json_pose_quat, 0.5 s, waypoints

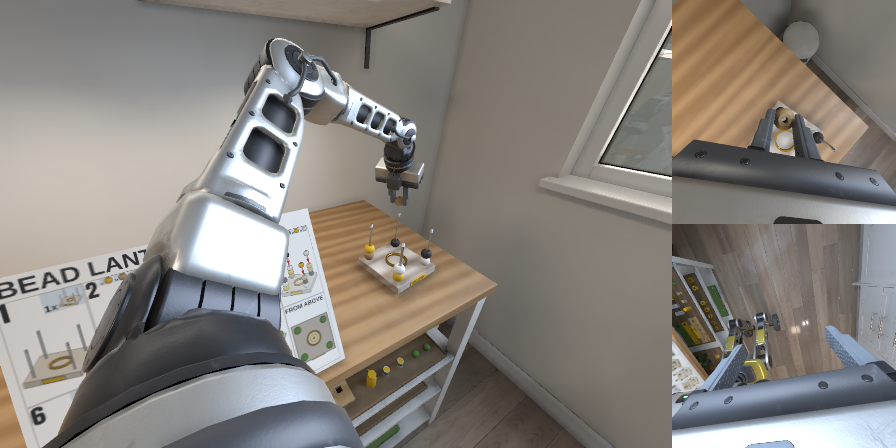R 305 -352 446, 0 0 -100, 0 -100 0, 110. L 537 550 188, 35 20 -91, 51 -86 0, 26. Base. Head 62 30. Camera 83 80 466, 41 77 -50, 88 -47 0
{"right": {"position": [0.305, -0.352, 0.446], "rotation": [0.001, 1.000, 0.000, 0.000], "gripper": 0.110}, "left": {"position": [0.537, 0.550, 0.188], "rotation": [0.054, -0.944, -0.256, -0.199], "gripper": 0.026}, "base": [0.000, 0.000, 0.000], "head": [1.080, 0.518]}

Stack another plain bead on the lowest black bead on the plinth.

{"left": {"position": [0.541, 0.548, 0.133], "rotation": [0.052, -0.946, -0.250, -0.199], "gripper": 0.012}, "head": [1.078, 0.519]}
